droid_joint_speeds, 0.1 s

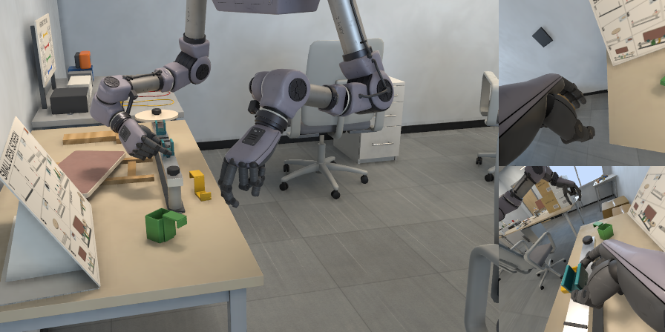R joints -13 16 104 74 -99 -22, 223 -167 869, -70 43 -56, 59 80 -12, 20, tips 13 21 124, 22 68 125, 5 44 63, -12 43 56, -28 40 51. L joints -17 18 123 11 -69 10, 390 330 931, 0 0 -100, -100 0 0, 47, tips 15 -16 125, 23 -77 126, 5 -78 126, -11 -40 66, -27 -38 59. Torso joints 567. Base. Camera 1047 1030 1336, -65 -68 -34, -72 70 -1

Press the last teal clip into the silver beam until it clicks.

[0.02, -0.02, -0.05, -0.02, 0.00, -0.03, 0.94, 0.000, 0.000, 0.000, 0.000, 0.000, 0.000, 0.000, 0.000, 0.000, 0.000, 0.000, 0.000, 0.000, 0.000, 0.000, 0.00, 0.00, 0.00, 0.00, 0.00, 0.00, 0.52, 0.000, 0.000, 0.000, 0.000, 0.000, 0.000, 0.000, 0.000, 0.000, 0.000, 0.000, 0.000, 0.000, 0.000, 0.000, 0.000, 0.000, 0.000, 0.00]
